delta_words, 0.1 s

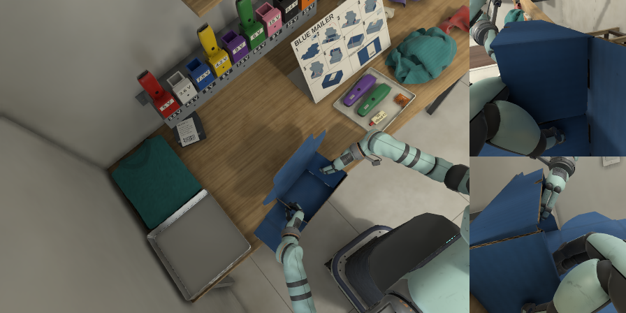R 120 1214 385, -55 82 17, -70 -35 -62, 38, tips 12 16 104, 18 67 105, 3 67 105. L -36 1226 236, -45 60 66, -76 13 -63, 0, tips 14 -34 104, 17 -44 105, 5 -44 104. Base. Camera 1268, -18 92 34, 98 19 0

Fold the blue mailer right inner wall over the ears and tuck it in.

R left 2 down 13 away 3 tipaway 9 ccw 2 tipright 4 close 17t501505499i500495500m500498500 L down 4 away 1 tipaway 0t507473485i499518491m499512493 B500500500
